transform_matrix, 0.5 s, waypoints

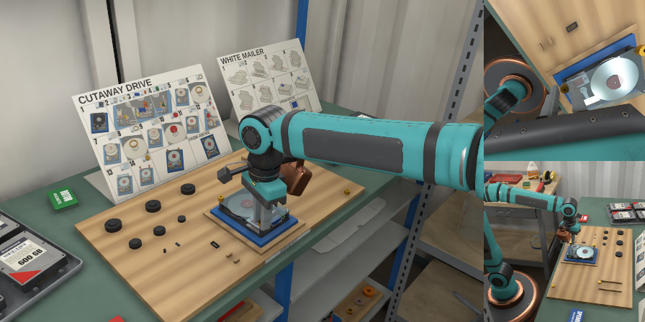R 540 -50 78, 0 0 -100, 90 -44 0, 21. Base. Camera 170 556 647, 50 -71 -51, -81 -58 1
matrix: 0.444 0.896 -0.003 0.540 0.896 -0.444 0.001 -0.050 0.000 -0.003 -1.000 0.078; gripper: 0.021
base: 0.000 0.000 0.000

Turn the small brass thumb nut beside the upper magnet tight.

matrix: -0.679 0.734 0.002 0.540 0.734 0.679 0.000 -0.050 -0.001 0.001 -1.000 0.078
base: 0.001 -0.001 0.000
